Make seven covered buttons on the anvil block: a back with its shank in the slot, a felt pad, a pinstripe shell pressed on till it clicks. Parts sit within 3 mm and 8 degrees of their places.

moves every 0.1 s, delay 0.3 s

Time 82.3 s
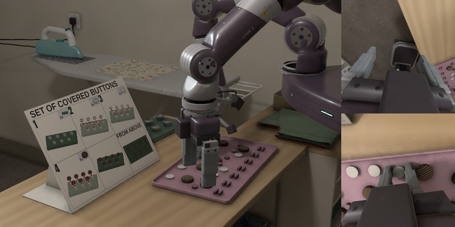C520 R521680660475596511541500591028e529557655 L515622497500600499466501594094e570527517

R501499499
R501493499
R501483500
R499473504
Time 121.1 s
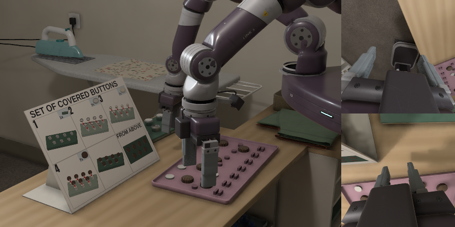C520 R499661667489599505545501589040e531542653 L515622497500600499466501594094e571528517

R510513458498504495500
R507516468498504496500
R504518478498503497500
R503517489
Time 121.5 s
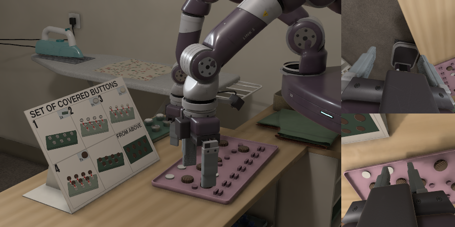C520 R506665646496600503551500586040e529543640 L515622496500600499466501594094e571528517

R502513496
R501508499
R501504500
hold
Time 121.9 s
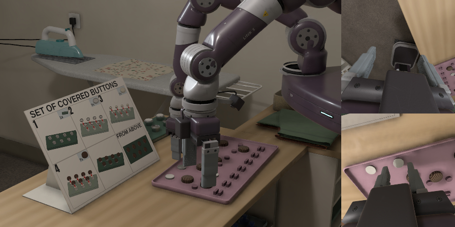C520 R507672636500600501554499584040e525549633 L515622496500600499466501594094e571528517

hold
hold
hold
hold
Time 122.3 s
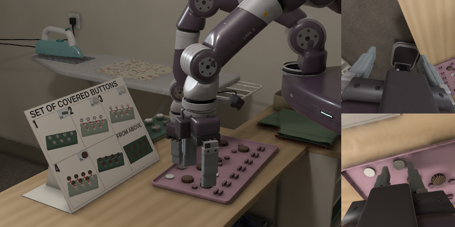C520 R507675636500600500554499584040e524551633 L515622496500600499466501594094e571528517

R500500500
R500500501
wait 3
R503505499
R504512499
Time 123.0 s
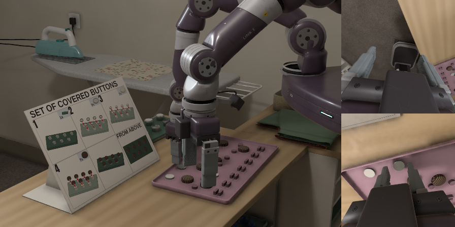C520 R507675637500600500554500584040e524552634 L515622496500600499466501594094e571528517

R504512500
R502509500
R501505500
R501502500
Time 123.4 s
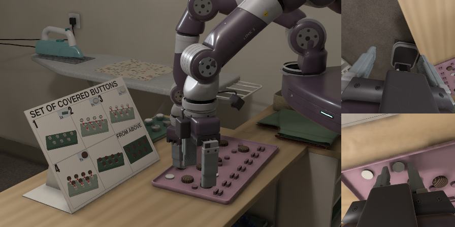C520 R508678636500600500554499584040e524554634 L515622496500600499466500594094e571528517

R501500500
hold
R501499500499500500497
R501499500499500500496
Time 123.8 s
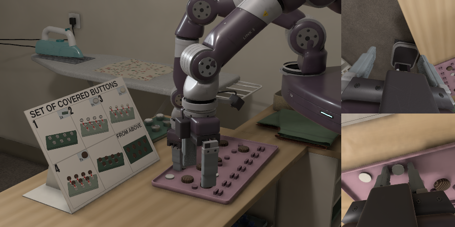C520 R508681636500600500554499584040e523557634 L515622496500600499466501594094e571528517

R501499500500500500497
hold
R501499499500500500497
hold
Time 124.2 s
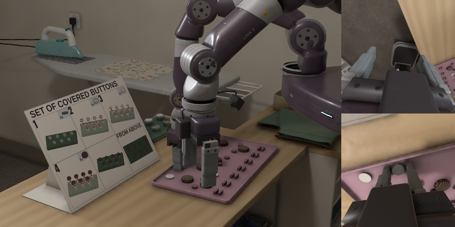C520 R508681637500600500554500584035e523557634 L515622496500600499466501594094e571528517

R501499500500500500497
hold
R501499500500500501497
hold
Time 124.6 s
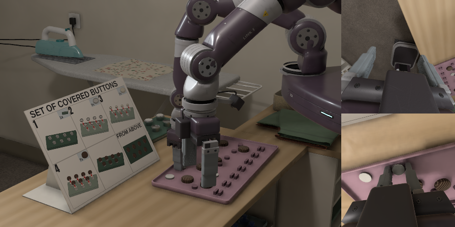C520 R508681636501600500554500584028e523557634 L515622496500600499466501594094e571528517

R501497500
R501488500
R501478501
R500469507
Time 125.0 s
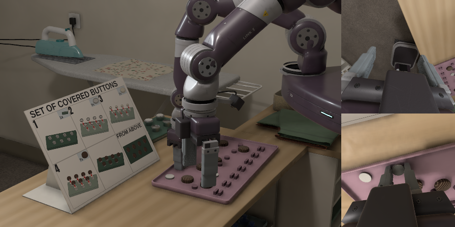C520 R508681636500600500554500584027e523557634 L515622496500600499466501594094e571528517

R501465517500501500500
R501466531
R501470544
R500476552500501499500
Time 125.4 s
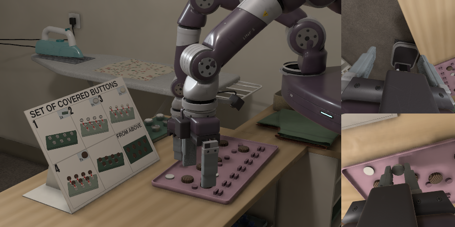C520 R508671638499600500554500584027e525549635 L515622496500600499466500594094e571528517

R499481556
R497485557501501500500
R496489557501501500500
R494492558
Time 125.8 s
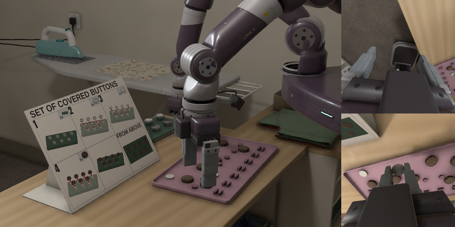C520 R508659657500600499555501583027e532539646 L516622497500600500466500594094e571528517

R493494558501501500500
R491496558
R489498558501501500500
R487500557501501500500
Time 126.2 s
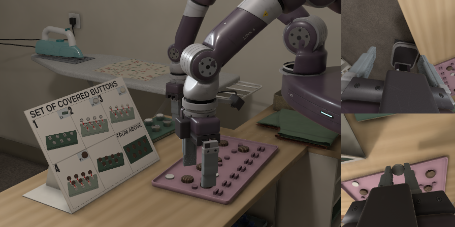C520 R506655681500600499556501583027e536539660 L515622497500600499466500594094e571528517

R486502556502501500500
R486505551502501500500
R487508545501501501500
R489511535501501501500
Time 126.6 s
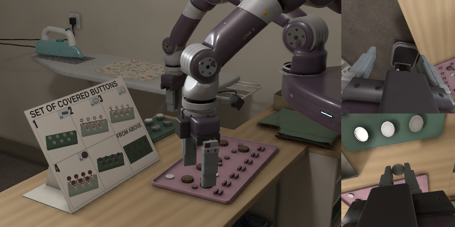C520 R501655705500600499557501582027e538547672 L515622497500600499466501594094e571528517

R492513525501501501500
R496513513
R500512504
R501508500
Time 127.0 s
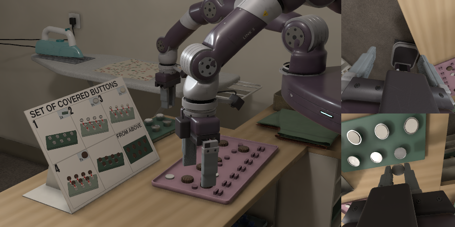C520 R496658722500600499558500581027e538564680 L515622497500600499466501594094e571528517

R501504499
R501501500
hold
hold
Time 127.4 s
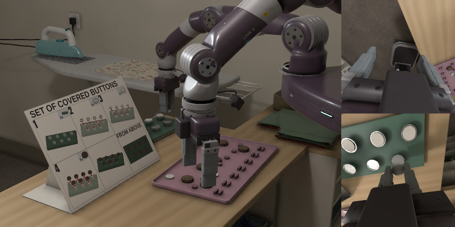C520 R496663724500600500558500581027e538572682 L515622497500600499466501594094e571528517

hold
hold
hold
R501498498
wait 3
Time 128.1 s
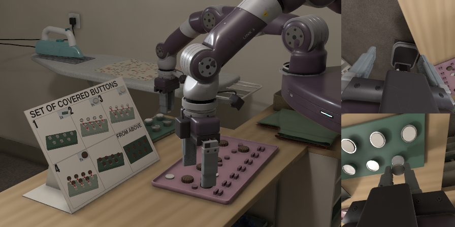C520 R496663724499600500558500581027e538572682 L515622497500600499466501594094e571528517

R501505499
R501511500
R502514500
R502514500
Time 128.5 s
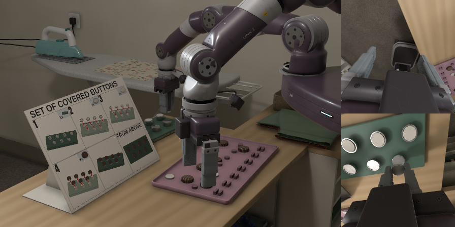C520 R495663724499600500558500581027e538572682 L515622497500600499466501594094e571528517

R501512499
R501508499
R501505499
R501503499
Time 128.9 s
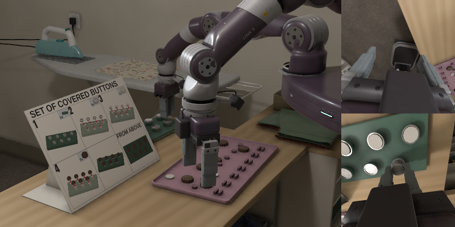C520 R496669724500600500559500581027e538578682 L515622497500600499466501594094e571528517

R501502500
R501500500500500500513
hold
hold
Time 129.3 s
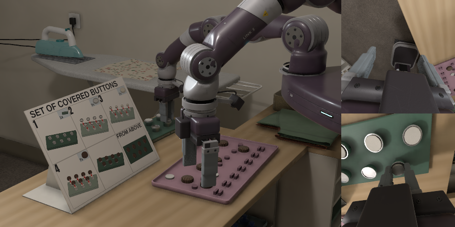C520 R495672724499600500559500581027e538581682 L515622497500600499466501594094e571528517

hold
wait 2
R502488499
R502478497
R505474488501501500500
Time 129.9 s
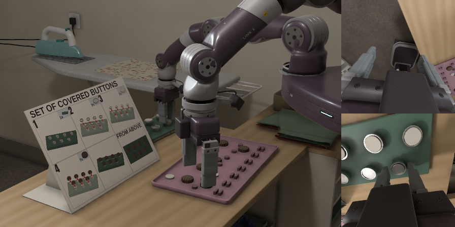C520 R495673724499600500558500581040e538582682 L515622497500600499466501594094e571528517

R510477474500503500500
R516482461500504500500
R519486454499504500500
R520490450499505499500
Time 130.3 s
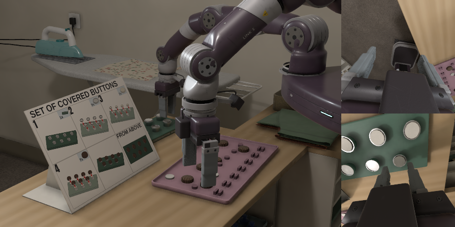C520 R496665721499600501559500580040e538572681 L515622497500600499466501594094e571528517

R521493449499505499500
R521495449499505499500
R521496449499505500500
R521497449499505500500
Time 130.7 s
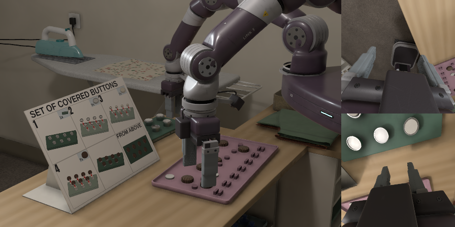C520 R503661702499600501565500576040e538553674 L515622497500600499466501594094e571528517

R521498449499505500500
R520499449499504499500
R520500449499504499500
R521501449499505500500
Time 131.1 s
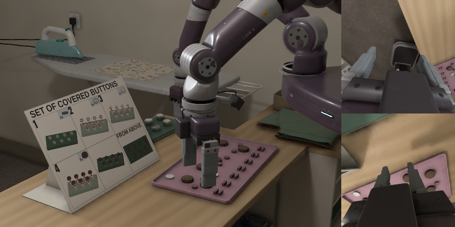C520 R511660680499600501570500571040e538542664 L515622497500600499466501594094e571528517

R521502449499505500500
R521504449499505500500
R520505449499505500500
R521507450500505499500e491504463 Le499502500
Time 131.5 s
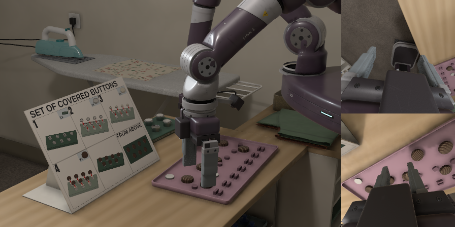C520 R519660659499600501575500566040e537537652 L515622497500600499466501594094e571528517

R520508452500505499500e489507460 Le500503500
R517511456500505500500
R514513461499505500500
R512516471499504500500
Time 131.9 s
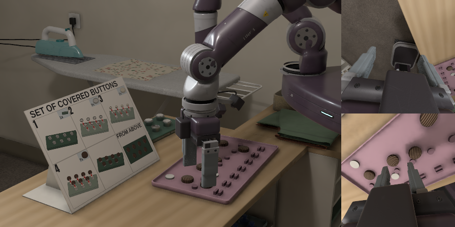C520 R527663638500600501580499561040e533537638 L515622496500600499466501594094e571528517

R509518481499503500500
R505517491
R502513497
R501508500
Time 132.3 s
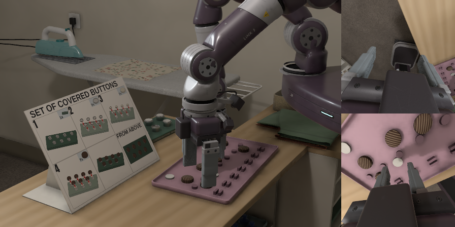C520 R532669623500600501583499555040e531543623 L516622496500600499466500594094e571529517

R500504500
hold
R501500500
hold
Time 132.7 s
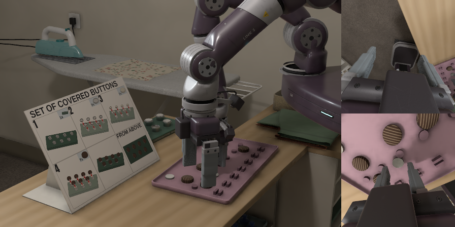C520 R533675622500600500584500555040e529549620 L515622496500600499466501594094e571529517

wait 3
R501499501
hold
R501500501
hold
hold
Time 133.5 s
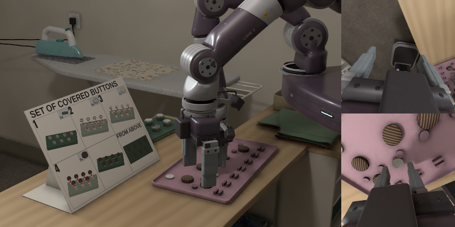C520 R533675622500600500584500555040e529549621 L515622496500600499466500594094e571529517

R500499500
R500503500
R500509501
R500512501
R501511501
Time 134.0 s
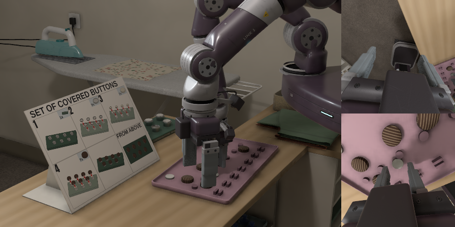C520 R533675622500600500584500555040e528550621 L515622496500600499466500594094e571529517

R501507500
R502503500
R501501500
hold
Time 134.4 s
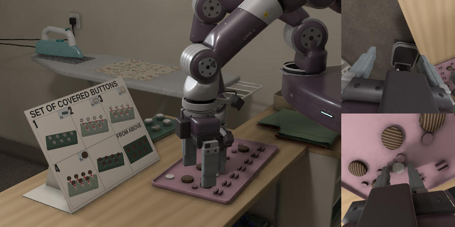C520 R532680622500600500584500555040e527554621 L515622496500600499466500594094e571529517

hold
R501499500500500500497
R501499500500500500496
R501499500500500500497
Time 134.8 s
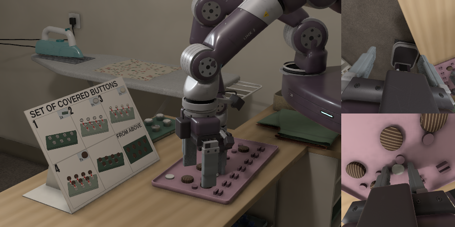C520 R532681622500600500584500555040e527555621 L515622496500600499466500594094e571529517

hold
R500499500500500500497
hold
R501500500500500500497
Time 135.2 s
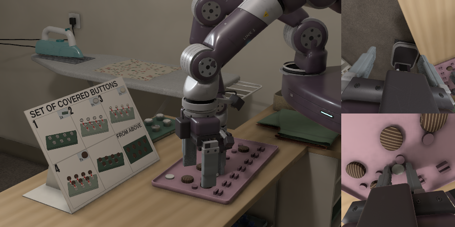C520 R532681622500600500584500555034e527555621 L515622496500600499466500594094e571529517

hold
R501499500500500501497
hold
R501497500
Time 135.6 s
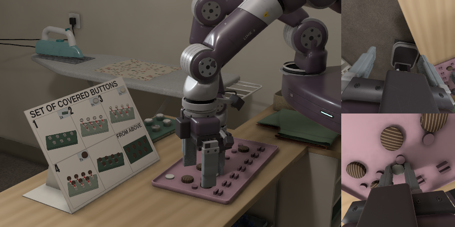C520 R532681622501600500584499555028e527555621 L515622496500600499466500594094e571529517

R501489500
R500478501
R497470507500499500500
R492466514500497500500
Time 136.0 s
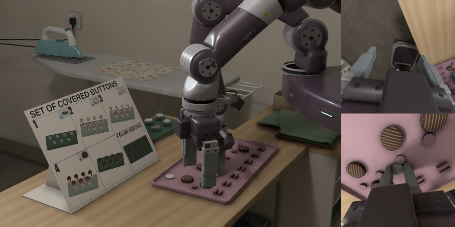C520 R532681622500600500584500555027e527555621 L515622496500600499466500594094e571529517

R485467527500496499500
R479470537500495499500
R474476544500495500500
R473482547500495500500
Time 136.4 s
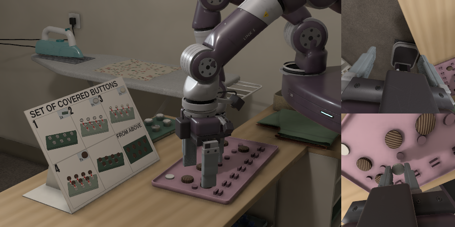C520 R531669625499600500583501556027e530544624 L516622496500600500466500594094e571529517

R473486549500495500500
R473488550500494500500
R473491551501494500500
R473493551501494500500
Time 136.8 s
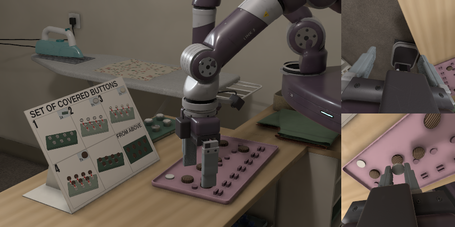C520 R521659642500600500578500562027e534534639 L515622496500600499466500594094e571529517

R473495551501495500500
R473496550501495500500
R473498550501494500500
R473500551501494500500
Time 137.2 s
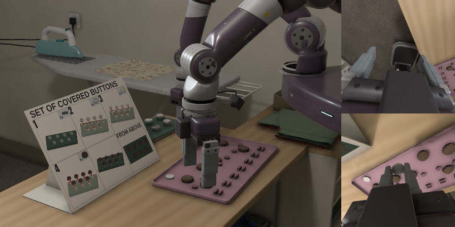C520 R509655666500600499572501569027e535537655 L515622497500600499466500594094e571529517

R473502551501495501500
R473504550501495501500
R476506546501495501500
R479508540501495500500
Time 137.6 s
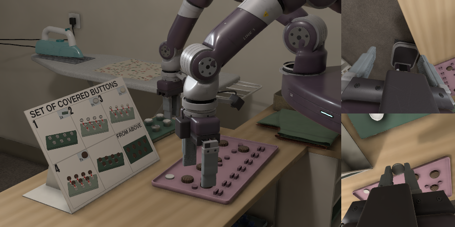C520 R499654684501600499567500574027e534543663 L515622497500600499466501594094e571529517

R484511531501495501500
R489514522501496501500
R494514512
R498511504
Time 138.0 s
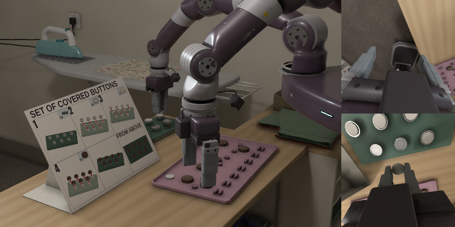C520 R489657704501600499562500579027e532559671 L515622497500600499466501594094e571529517

R501507500
R501504500
hold
hold
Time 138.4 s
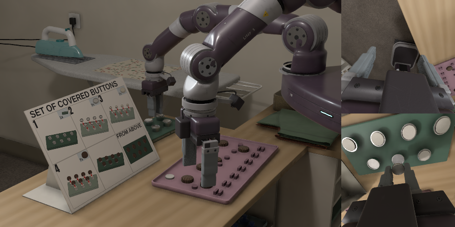C520 R485662710501600499559500581027e532570674 L515622497500600499466501594094e571529517

hold
hold
hold
R502498498
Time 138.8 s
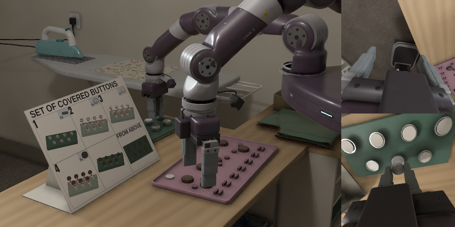C520 R485664710500600500559500581027e532571674 L515622497500600499466501594094e571529517

hold
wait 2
R501505499
R501511500
R501514500
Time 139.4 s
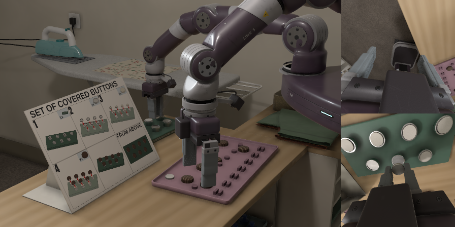C520 R485664710500600500559500581027e532571674 L515622497500600499466501594094e571529517

R501513500
R501511499
R501509499
R502506499
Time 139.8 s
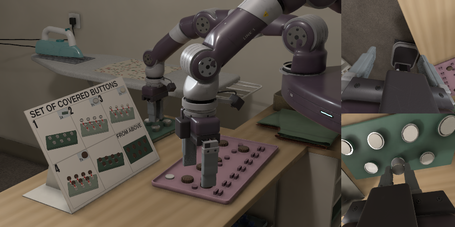C520 R485669710500600500559500581027e532577674 L515622497500600499466501594094e571529517

R502504499
hold
R501499500500500500513
hold
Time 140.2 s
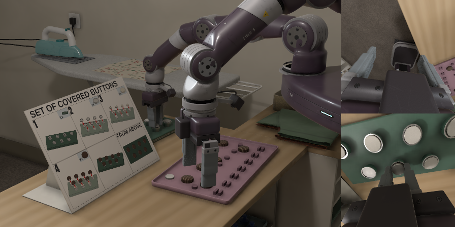C520 R485672710500600500559500581027e532580674 L515622497500600499466501594094e571529517

hold
R501499499
hold
hold
